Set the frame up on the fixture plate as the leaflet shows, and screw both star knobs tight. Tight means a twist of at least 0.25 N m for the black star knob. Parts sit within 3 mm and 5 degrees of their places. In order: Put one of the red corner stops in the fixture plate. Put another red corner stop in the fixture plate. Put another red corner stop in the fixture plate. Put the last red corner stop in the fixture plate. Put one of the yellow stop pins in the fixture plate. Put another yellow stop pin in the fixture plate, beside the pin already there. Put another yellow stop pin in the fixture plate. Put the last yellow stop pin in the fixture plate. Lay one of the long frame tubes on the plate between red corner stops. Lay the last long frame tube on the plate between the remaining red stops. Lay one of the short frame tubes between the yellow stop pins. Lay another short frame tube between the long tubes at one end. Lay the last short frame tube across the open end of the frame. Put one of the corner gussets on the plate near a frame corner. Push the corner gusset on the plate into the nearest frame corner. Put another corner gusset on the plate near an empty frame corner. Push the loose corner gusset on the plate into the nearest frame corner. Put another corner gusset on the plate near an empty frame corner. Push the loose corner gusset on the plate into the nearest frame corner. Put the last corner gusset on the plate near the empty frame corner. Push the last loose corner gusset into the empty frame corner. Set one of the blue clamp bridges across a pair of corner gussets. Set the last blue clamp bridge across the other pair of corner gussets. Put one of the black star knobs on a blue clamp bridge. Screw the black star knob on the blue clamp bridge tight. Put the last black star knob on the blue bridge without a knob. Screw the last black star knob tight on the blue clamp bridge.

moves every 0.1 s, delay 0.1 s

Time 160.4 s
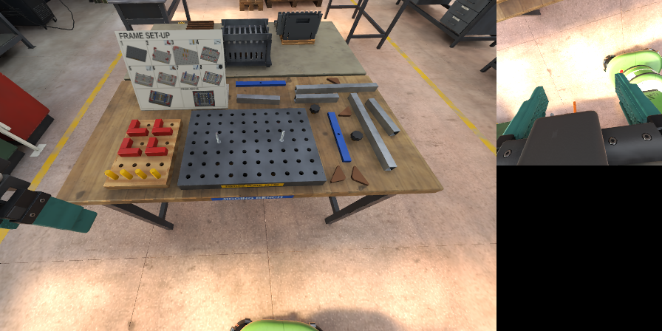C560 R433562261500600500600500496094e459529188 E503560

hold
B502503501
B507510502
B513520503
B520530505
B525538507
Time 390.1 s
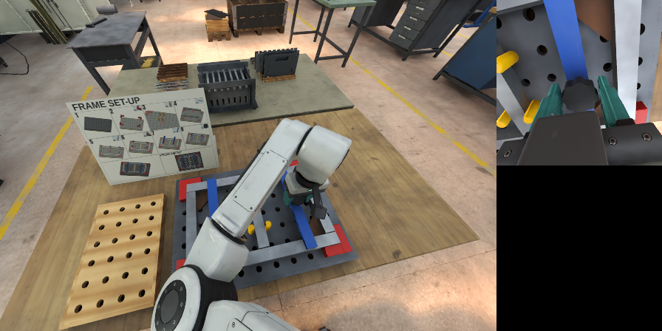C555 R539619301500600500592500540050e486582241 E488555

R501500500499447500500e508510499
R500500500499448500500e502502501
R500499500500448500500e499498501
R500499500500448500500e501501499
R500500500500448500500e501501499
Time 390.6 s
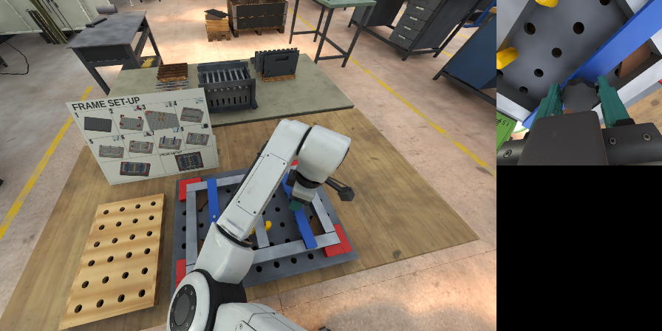C555 R539620301500600500520500598050e488585240 E488555

R500500500500448500500e506507498
R500500500500454500482
R501500499500473500500
hold
R500499500500499501500
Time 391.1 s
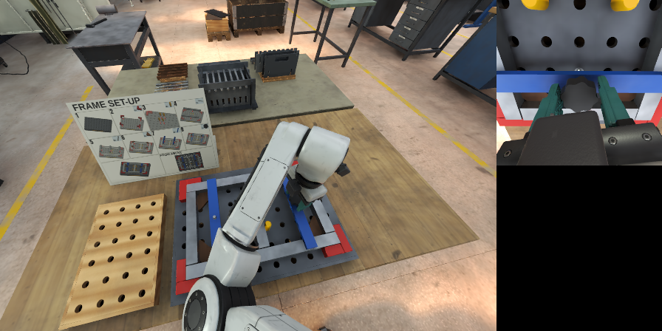C555 R539620301500600500459500591047e492589239 E488555

hold
hold
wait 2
R500500501500523500500e489487503
R500500501500547500500
R500500501500558500500
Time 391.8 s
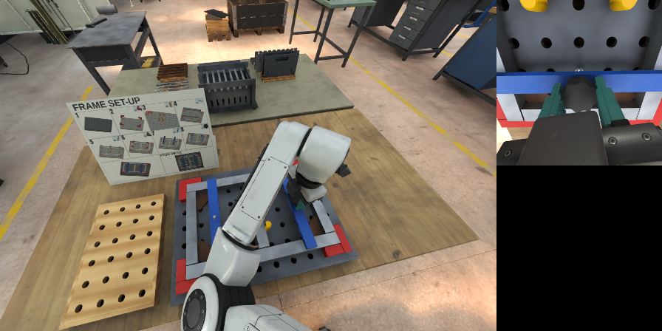C555 R539620301500600500480500598043e488585240 E488555

R500500501500558500500e481472508
R500500501500558500500
R500500501500559500500
R500500501500559500500e486472508
R500500501500559500500
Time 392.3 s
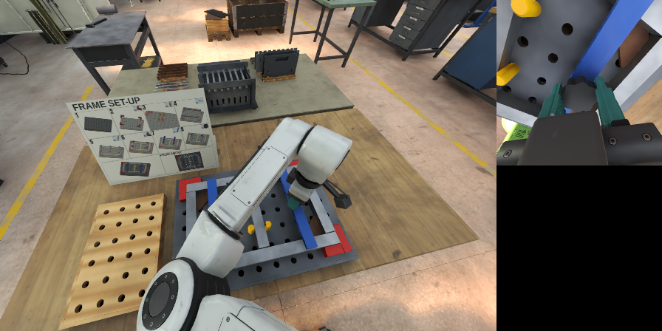C555 R539620301500600500575500566043e480570244 E488555

R500500501500559500500
R500500501500558500500e491475508
R500500501500558500500
R500500501500559500500
R500500501500559500500e495477508
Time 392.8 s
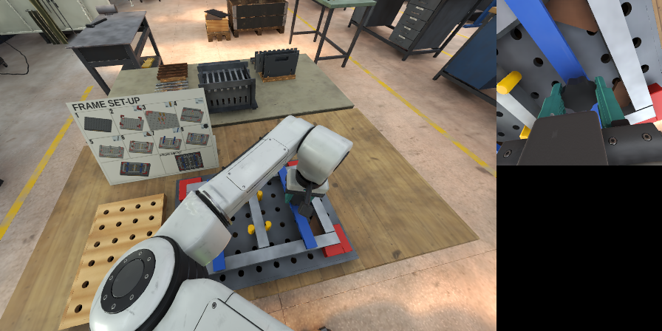C555 R539620301500600500591500458043e476558248 E488555

R500500501500558500500
R500500501500558500500
R500500501500559500500e497478508
R500500501500559500500
R500500501500559500500
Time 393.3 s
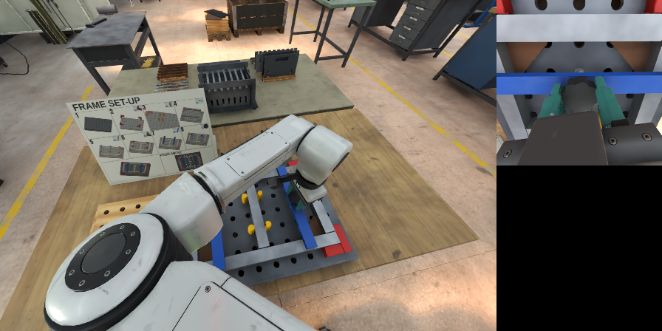C555 R539620301500600500518500402043e474547252 E488555

R500500501500559500500
R500500501500558500500e500481508
R500500501500558500500e500488505
R500500501500556500500e500501500
R500500501500543500500
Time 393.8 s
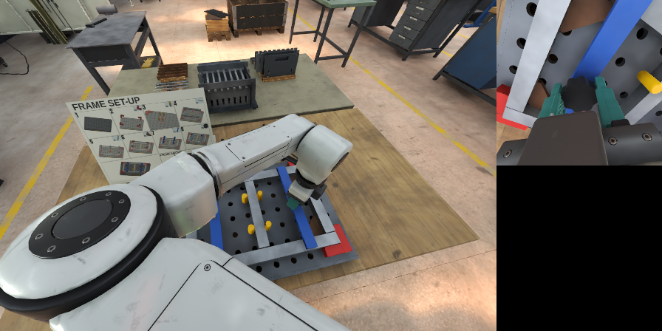C555 R539620301500600500424500435043e474541254 E488555

R500500501500529500500
R500500501500521500500
R500500501500520500500
R500500501500520500500
R500500501500521500500e500503499
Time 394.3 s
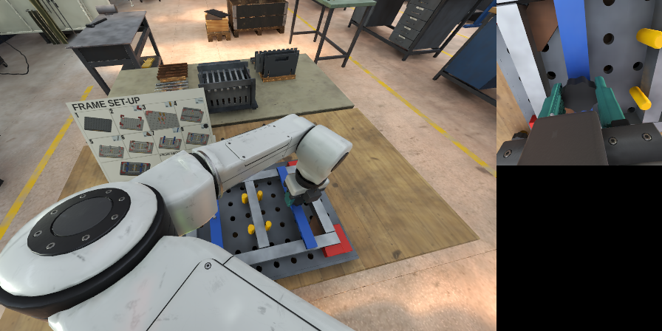C555 R539620301500600500402500479043e474539255 E488555

R500500501500533500500e500506498
R500500501500546500514
R500500501500535500507
R500500501500515500500
hold
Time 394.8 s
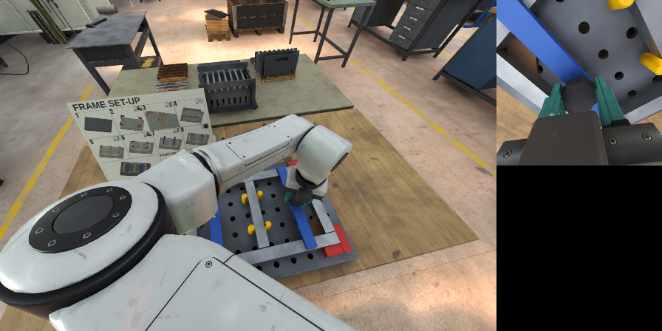C555 R539620301500600500406500534051e474540255 E488555

R500499500500501500500
R500499499
hold
hold
hold
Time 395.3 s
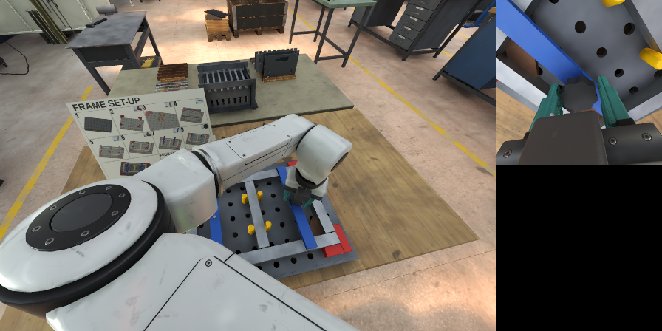C555 R539620301500600500406500535050e474539255 E488555

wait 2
R500500500500476500500
R500500500500452500500
R500500500500442500500
R500500500500442500500
R500500500500442500500
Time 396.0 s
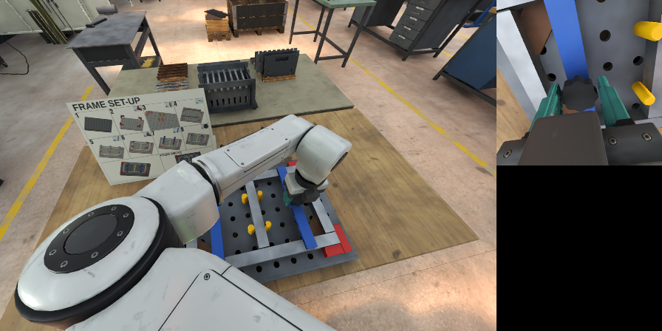C555 R539620301501600500408500460050e474547252 E488555

R500499500500442501500e502517495
R500499500500442501500
R501500500500442500500
R500500500500441500500e504520493
R500500499500441500500
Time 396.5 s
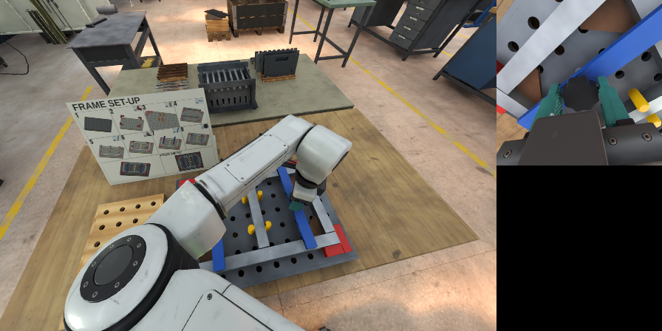C555 R539620301500600500491500400050e476557248 E488555

R500500500500442500500
R501500500500442500500
R500500500500442500500e509522495
R500500500500441500500
R500500500500441500500
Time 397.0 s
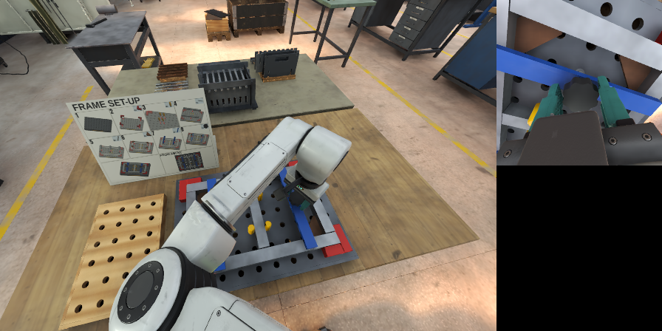C555 R539620301500600500583500444050e479569244 E488555

R500499500500442500500
R500499500499442500500e514524494
R500500500499442500500
R500501500500442500500
R501500499500442501500
